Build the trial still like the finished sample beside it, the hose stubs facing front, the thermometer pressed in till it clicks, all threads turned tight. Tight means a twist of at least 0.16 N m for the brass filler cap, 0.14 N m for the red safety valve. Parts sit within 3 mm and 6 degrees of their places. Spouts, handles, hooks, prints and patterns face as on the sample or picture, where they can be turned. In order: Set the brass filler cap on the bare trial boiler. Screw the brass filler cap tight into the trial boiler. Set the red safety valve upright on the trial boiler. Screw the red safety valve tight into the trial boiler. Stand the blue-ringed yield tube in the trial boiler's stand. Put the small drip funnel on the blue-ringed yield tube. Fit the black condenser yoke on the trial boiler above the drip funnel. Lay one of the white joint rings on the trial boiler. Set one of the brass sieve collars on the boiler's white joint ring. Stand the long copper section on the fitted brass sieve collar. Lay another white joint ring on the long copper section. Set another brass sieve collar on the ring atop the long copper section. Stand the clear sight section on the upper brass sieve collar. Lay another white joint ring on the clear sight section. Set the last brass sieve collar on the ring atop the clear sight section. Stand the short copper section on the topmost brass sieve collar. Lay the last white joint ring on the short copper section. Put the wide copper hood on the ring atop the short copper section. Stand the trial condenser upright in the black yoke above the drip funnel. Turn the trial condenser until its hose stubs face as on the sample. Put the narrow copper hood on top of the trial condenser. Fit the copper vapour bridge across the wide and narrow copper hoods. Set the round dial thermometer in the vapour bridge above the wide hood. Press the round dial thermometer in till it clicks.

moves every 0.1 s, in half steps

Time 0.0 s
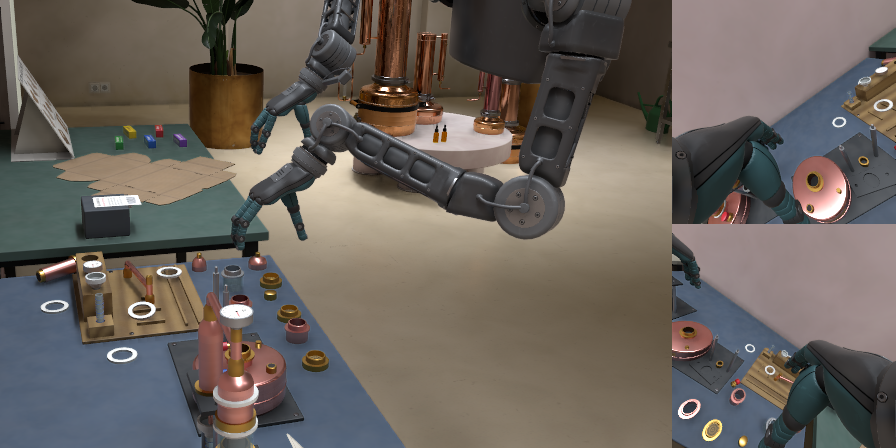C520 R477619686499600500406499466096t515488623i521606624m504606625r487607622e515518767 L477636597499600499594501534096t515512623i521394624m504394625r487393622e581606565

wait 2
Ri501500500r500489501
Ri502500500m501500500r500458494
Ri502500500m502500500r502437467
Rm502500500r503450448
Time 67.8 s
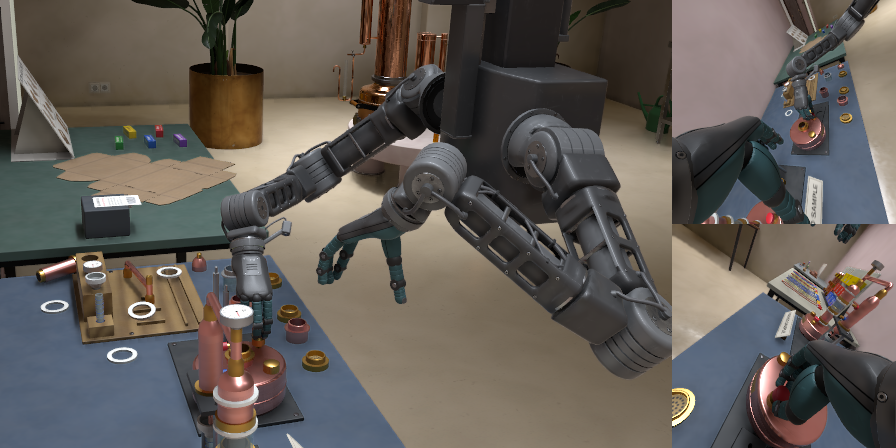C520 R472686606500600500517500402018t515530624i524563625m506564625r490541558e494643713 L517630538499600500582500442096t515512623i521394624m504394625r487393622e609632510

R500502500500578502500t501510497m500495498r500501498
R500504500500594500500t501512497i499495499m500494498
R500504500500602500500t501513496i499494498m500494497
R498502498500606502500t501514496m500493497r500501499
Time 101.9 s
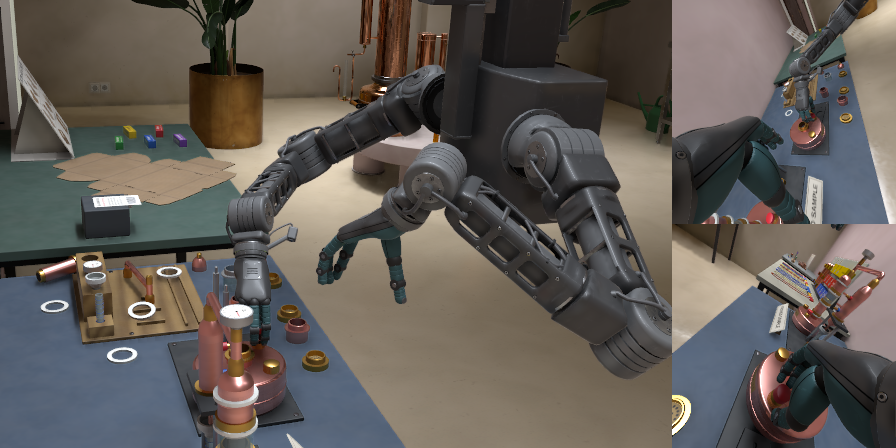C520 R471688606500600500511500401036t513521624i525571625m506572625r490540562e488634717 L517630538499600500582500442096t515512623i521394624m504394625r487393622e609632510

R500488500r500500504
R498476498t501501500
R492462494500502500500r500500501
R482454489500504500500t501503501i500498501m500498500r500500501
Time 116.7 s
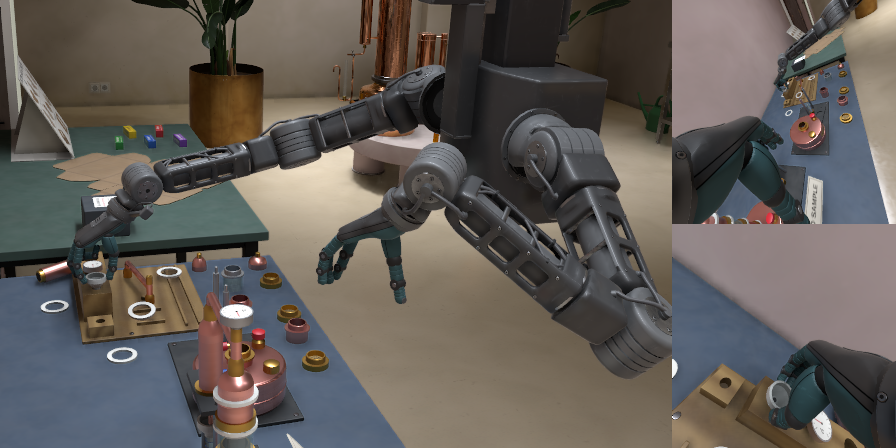C520 R380690666499600501406500467038t515520625i524572626m506572626r490540566e483626714 L517630538499600500582500442096t515512623i521394624m504394625r487393622e609632510

Rt501515497i500494498m500495498r500500497
Rt501518496i499492498m500492497
Rr500500497
Rt502517496i499491498m499491497r500500497
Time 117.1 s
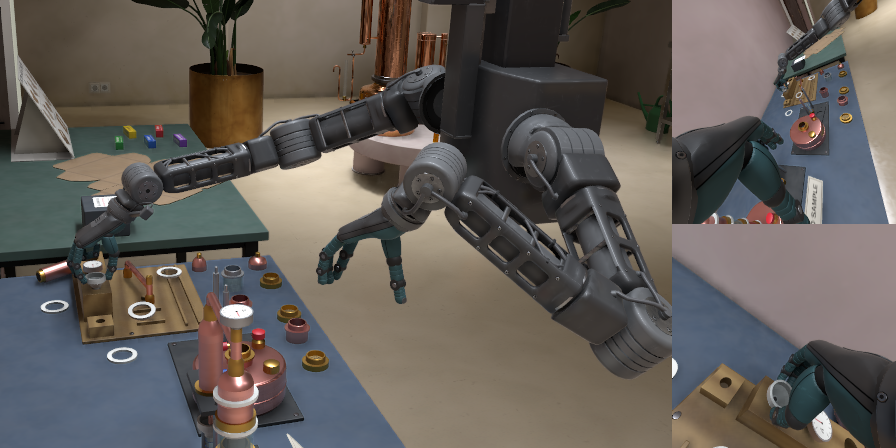C520 R380690666499600501406500467035t515522624i524572625m507572625r490540562e483626714 L517630538499600500582500442096t515512623i521394624m504394625r487393622e609632510

hold
Rr500500497
R500494500
R500484500m500492498r500501497
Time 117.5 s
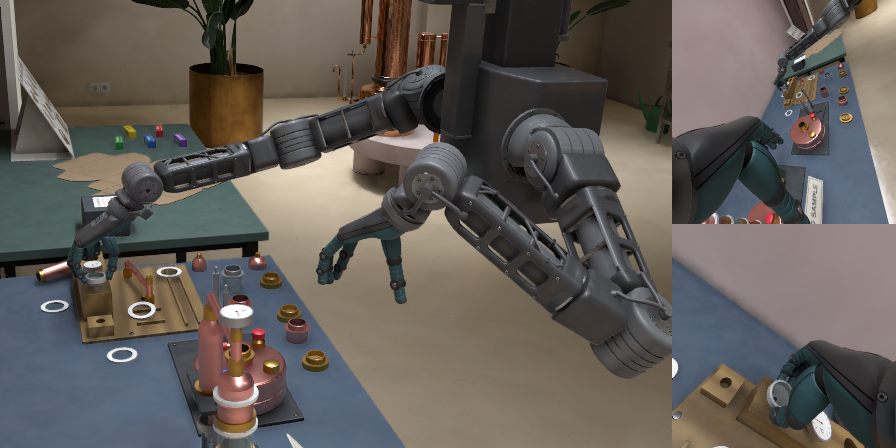C520 R380689666499600501406500467035t515522624i524572625m506572625r490540559e483626714 L517630538499600500582500442096t515512623i521394624m504394625r487393622e609632510

R500472500e496486512
R498466500e495482514
R498470500t501517496r500501499
R500480500
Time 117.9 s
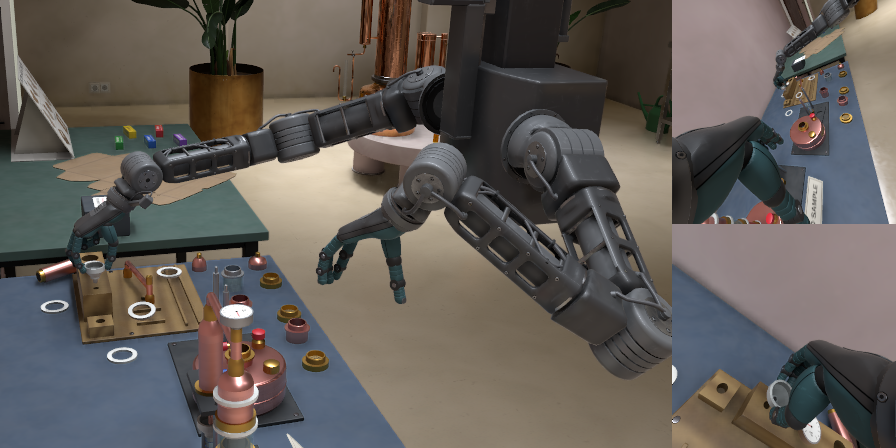C520 R380683666499600501406500467035t515522624i524572625m506572625r490542557e482623716 L517630538499600500582500442096t515512623i521394624m504394625r487393622e609632510

hold
R500496500r499501499
hold
hold
R510492494500498500500
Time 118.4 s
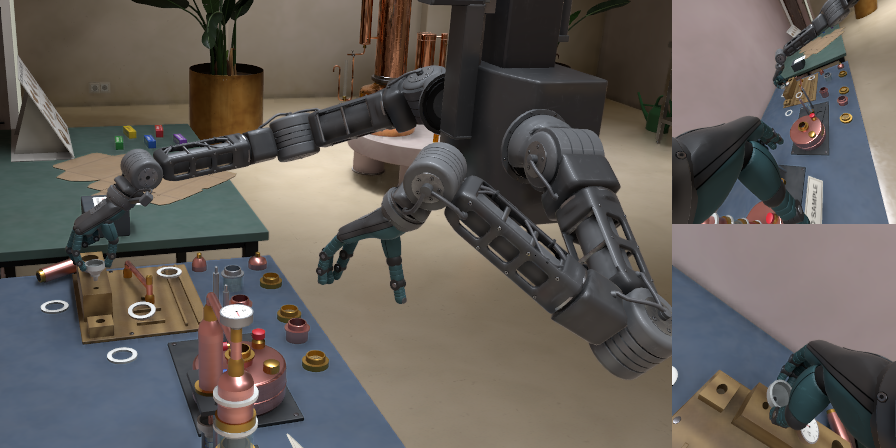C520 R380682666499600501406500467035t515522624i524572625m506572625r489543555e482623717 L517630538499600500582500442096t515512623i521394624m504394625r487393622e609632510

R521484483500492500500
R539470467500484500500
R552460450500478500500
R564452436500472500500
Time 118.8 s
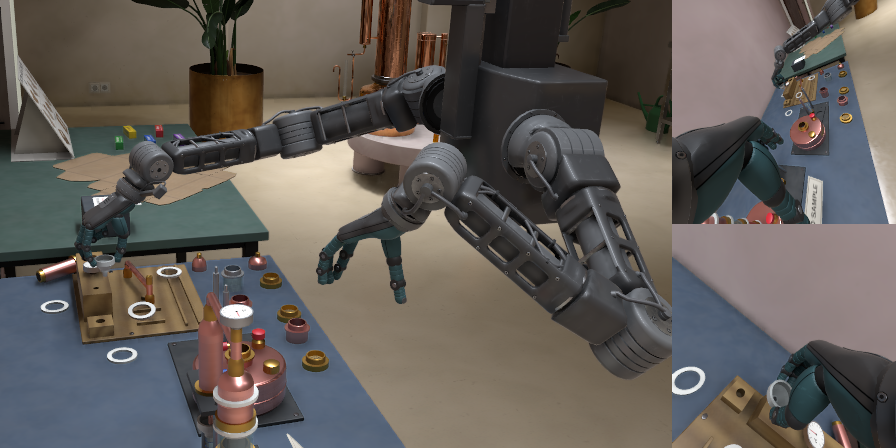C520 R388675658499600501410499456035t515522624i524572625m506572625r489543555e483622722 L517630538499600500582500442096t515512623i521394624m504394625r487393622e609632510

R569452427500470498500
R575454423500468498500
R579458423500468498500
R581464423500468500500e500494504
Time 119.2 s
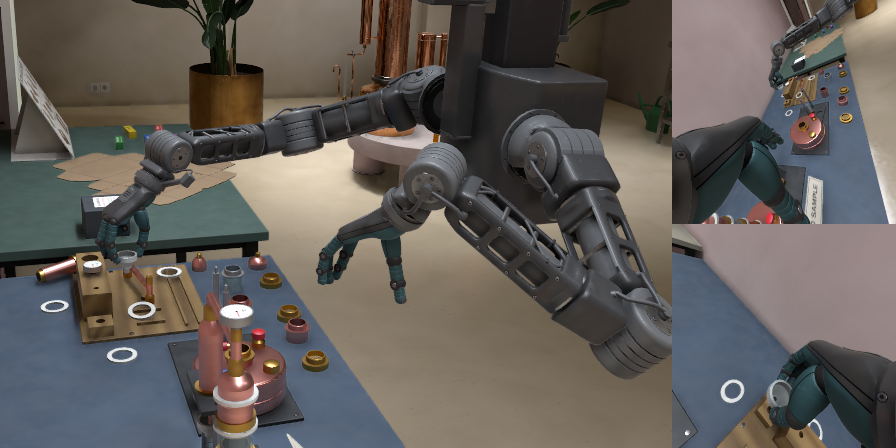C520 R404666643499600501422500437035t515522624i524572625m506572625r489543555e484622724 L517630538499600500582500442096t515512623i521394624m504394625r487393622e609632510

R583472423500468500500e498494498
R583478421500470498500
R585488423500472498500
R586500433500474500500
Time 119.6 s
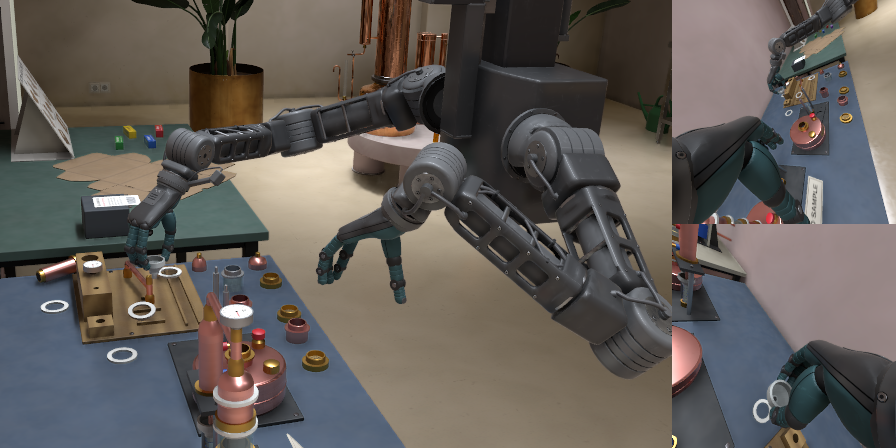C520 R421662627499600501437500422035t515522624i524572625m506572625r489543555e483622723 L517630538499600500582500442096t515512623i521394624m504394625r487393622e609632510

R588516451500478500500
R593532479498484498500
R594544505498488498500
R589550525500490498500
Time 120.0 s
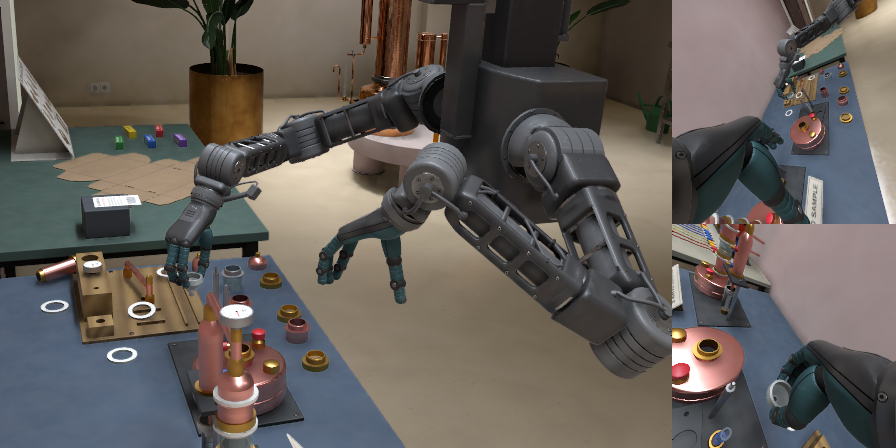C520 R440669623499600501446500416035t515522624i524572625m506572625r489543555e487626726 L517630538499600500582500442096t515512623i521394624m504394625r487393622e609632510

R575544531e528506551
R555532528500496500500
R535522521
R518512511
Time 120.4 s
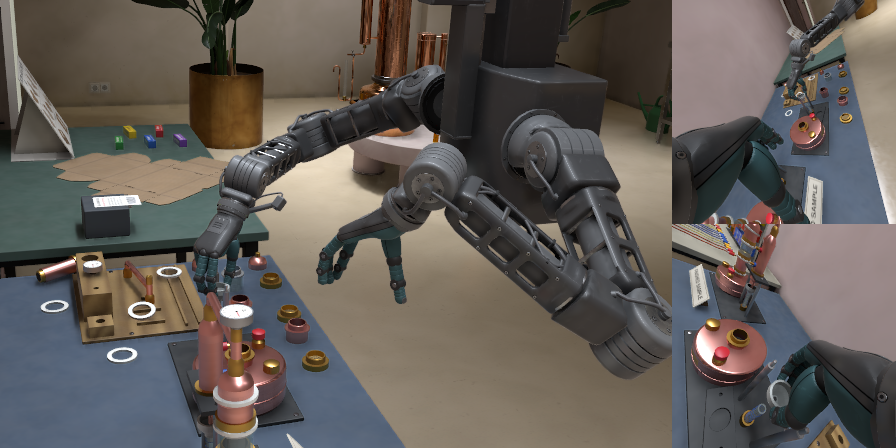C520 R451676629499600501449500414035t515522624i524572625m506572625r489543555e492627735 L517630538499600500582500442096t515512623i521394624m504394625r487393622e609632510

hold
hold
hold
hold
R500510500
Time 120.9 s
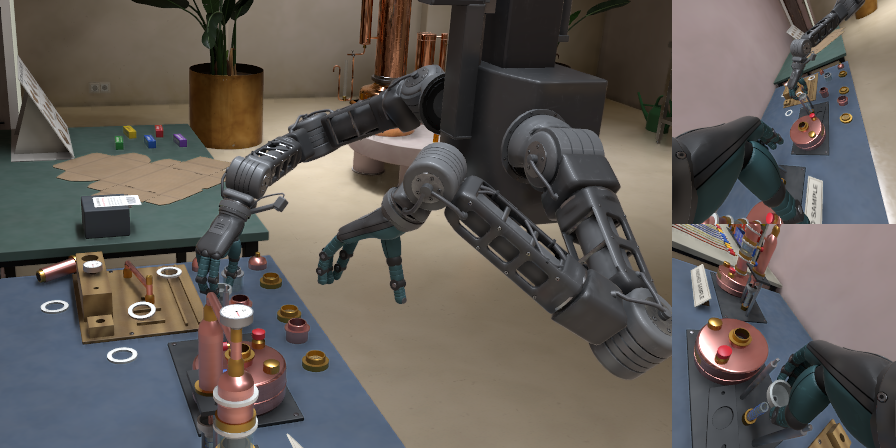C520 R451676629499600501449500414035t515522624i524572625m506572625r489543555e492627735 L517630538499600500582500442096t515512623i521394624m504394625r487393622e609632510

R500522502
R500528502
R500526502
R498522500
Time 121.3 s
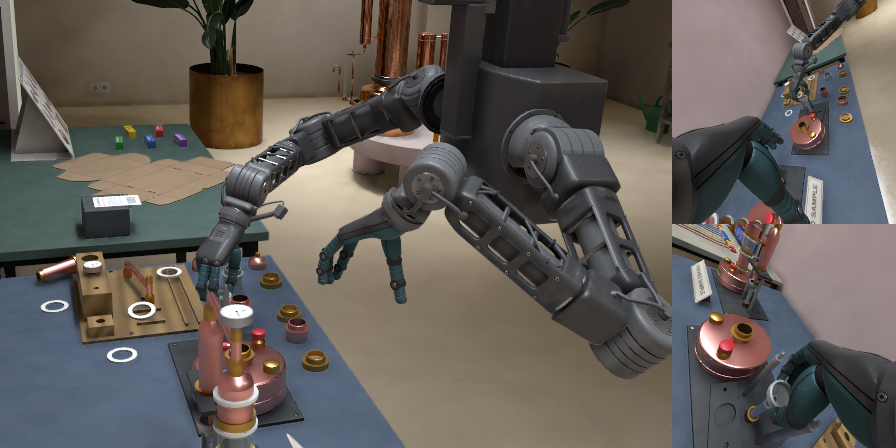C520 R451681629499600501449500414035t515522624i524572625m506572625r489543555e493628735 L517630538499600500582500442096t515512623i521394624m504394625r487393622e609632510

R500518500
R500518500
R500518500
R500512500
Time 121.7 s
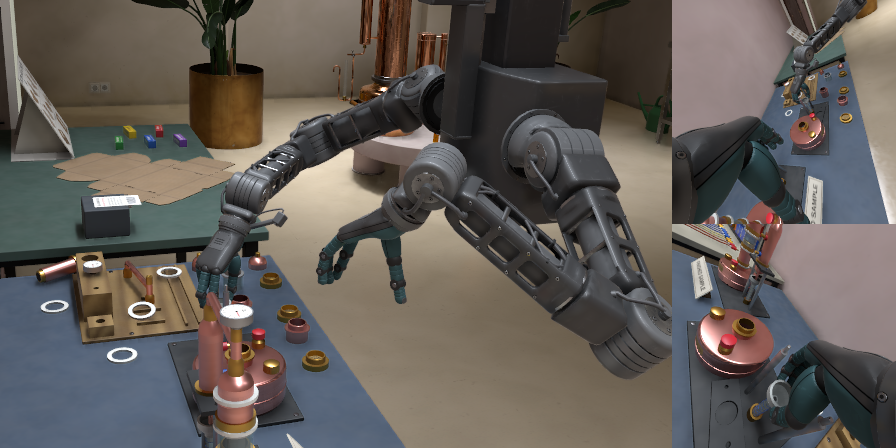C520 R451684629499600501449500414035t515522624i524572625m506572625r489543555e494630735 L517630538499600500582500442096t515512623i521394624m504394625r487393622e609632510

hold
hold
Rt500509498i499495499m500496499
Rt500499500i500499500m500499500
Rt500498500i500502500m500502500
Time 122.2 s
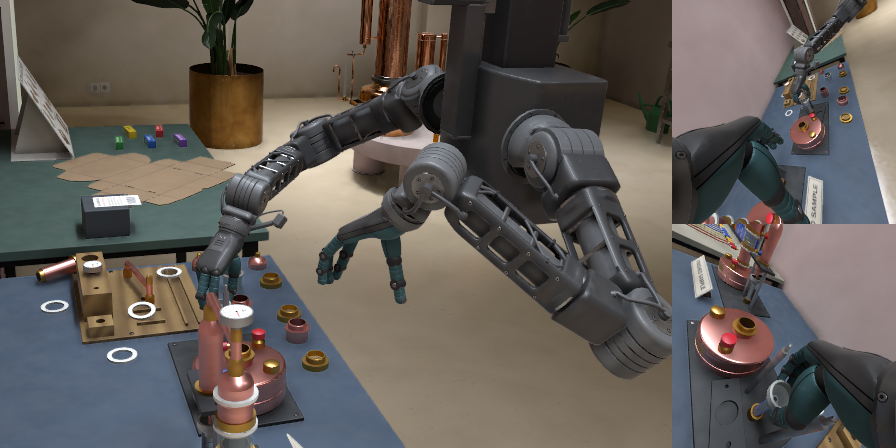C520 R451685629499600501449500414037t515520624i524572625m506572625r489543555e494630735 L517630538499600500582500442096t515512623i521394624m504394625r487393622e609632510

Rt500497500i500505500m500505500
Rt500495500i500507500m500507500r500499502
Rt500495500r501498506
Rr501498508
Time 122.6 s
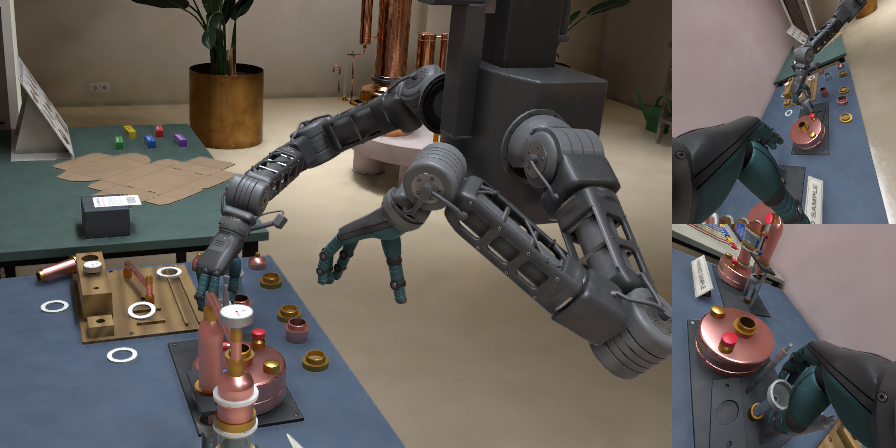C520 R451685629499600501449500414049t515515624i524579625m506579625r490541560e494630735 L517630538499600500582500442096t515512623i521394624m504394625r487393622e609632510

Rr500498506
R500496500r500499504
R500488500r500500503
R498476500
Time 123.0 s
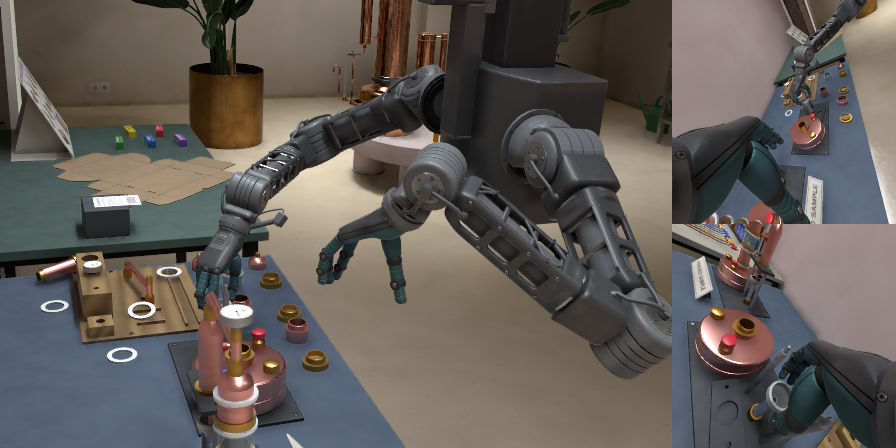C520 R451683629499600500449500414050t515514624i524579625m506579625r490540565e494630735 L517630538499600500582500442096t515512623i521394624m504394625r487393622e609632510

R498462500
R498460500
R498468500
R500482500
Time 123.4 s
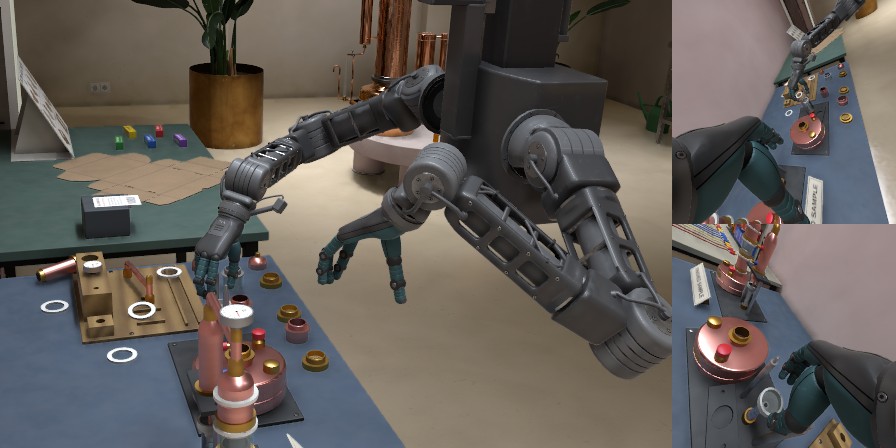C520 R450676629499600501449500414050t515514624i524579625m506579625r490540566e493627735 L517630538499600500582500442096t515512623i521394624m504394625r487393622e609632510

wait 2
R500500500
hold
Rt500499500i500501500m500499500
Rt500494501i498508501m499491497
Rt500485501i495517501m499474481
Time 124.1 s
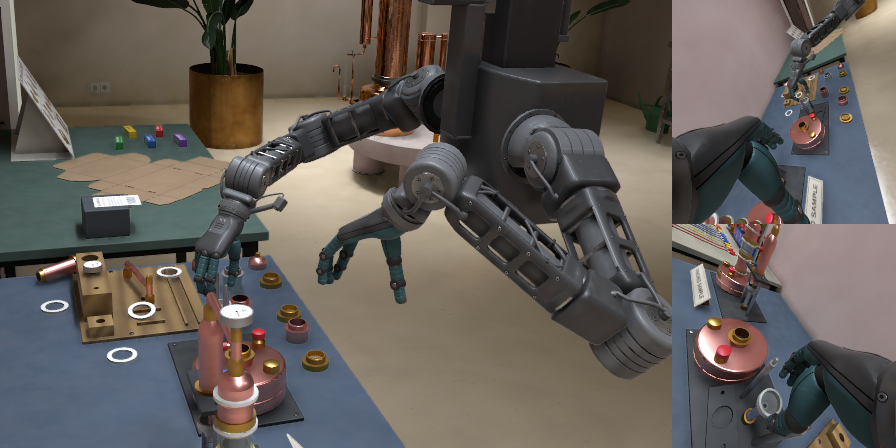C520 R451676629499600501449500414054t515510625i523585626m505573623r490540566e492627735 L517630538499600500582500442096t515512623i521394624m504394625r487393622e609632510

Rt500478499i494522499m500468462
Rt500481498i493517497m501477458
Rt500488498m501493474
Rm501497490
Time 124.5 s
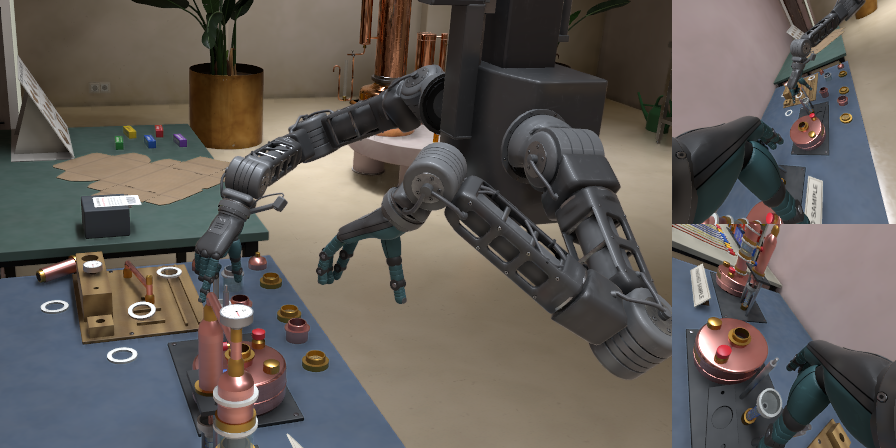C520 R451676629499600501449500414071t515488623i515603625m506545579r490540566e492627735 L517630538499600500582500442096t515512623i521394624m504394625r487393622e609632510

Ri500502499m500499494
Rm500499496
R500492500500498500500t500511502i500488501
R502480504500494502500t500511501
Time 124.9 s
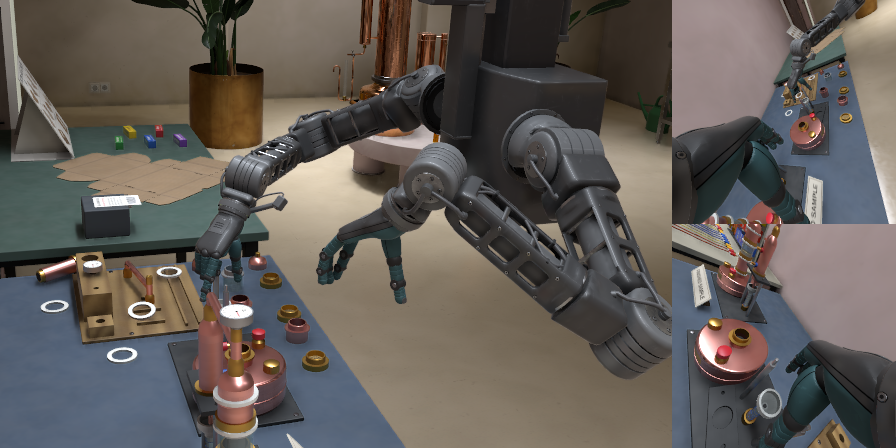C520 R451675629499600500449500414061t515494624i515595626m506543575r490540566e492627735 L517630538499600500582500442096t515512623i521394624m504394625r487393622e609632510

R505464514500488504500t500513500i500490499
R509452530502480506500t500509496i500492489
R514458544502472506500t500510490i501489483
R522480555502464508500t501512483i501490484
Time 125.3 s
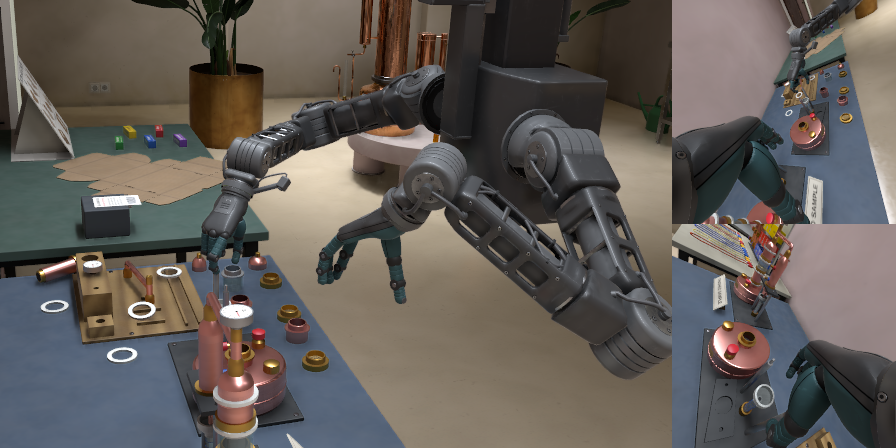C520 R453667636494600501464499407038t516509618i516580612m506543575r490540566e493622741 L517630538499600500582500442096t515512623i521394624m504394625r487393622e609632510

R530512557500462508500t501510486i500497492
R540538553500462508500i500498498
R545564540502462508500t499502499i500498499m500500499
R547584528502462510500t500505499i501494498m500500497r500500498
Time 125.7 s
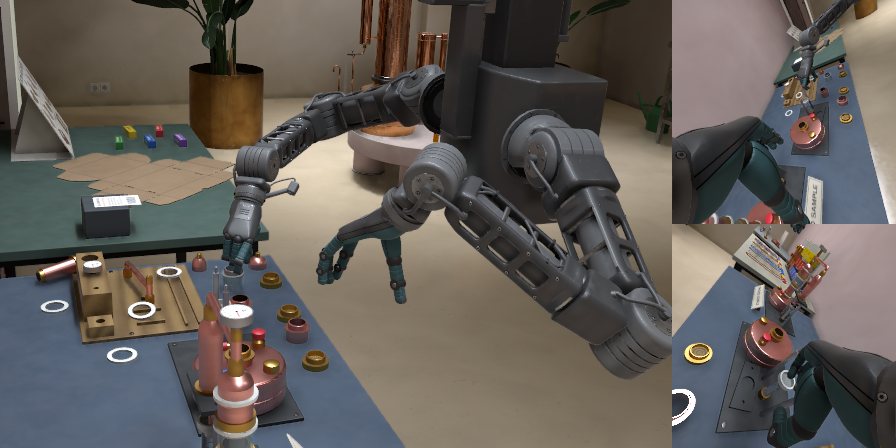C520 R461676645488599500491499400028t516517607i516576607m506543574r490540566e500618751 L517630538499600500582500442096t515512623i521394624m504394625r487393622e609632510

R541598515502464508500t500501500i500499500m500501500r500499500
R530608503502466508500i500502501m500500501r500500501e504526488
R513604484500472506500t500498500r500500501
R497590466500480506500
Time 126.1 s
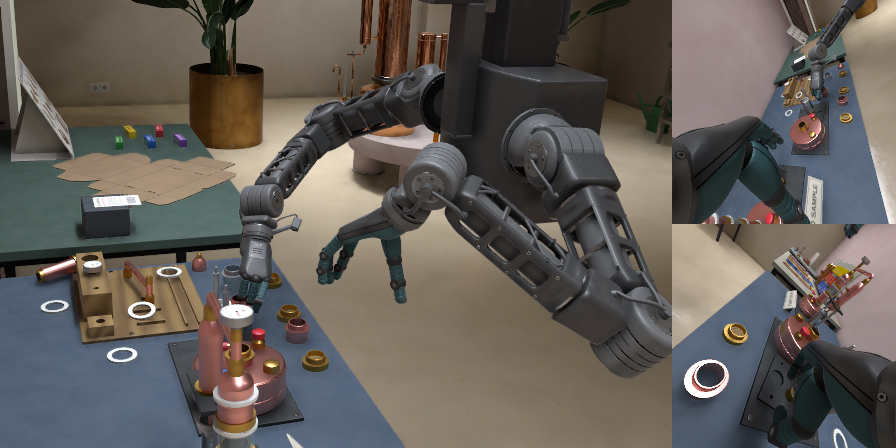C520 R465697645483599497513500401028t516518607i516577608m506543574r490540566e502623749 L517630538499600500582500442096t515512623i521394624m504394625r487393622e609631510

R488566458500486504500
R489536460
R491514474
R496504488
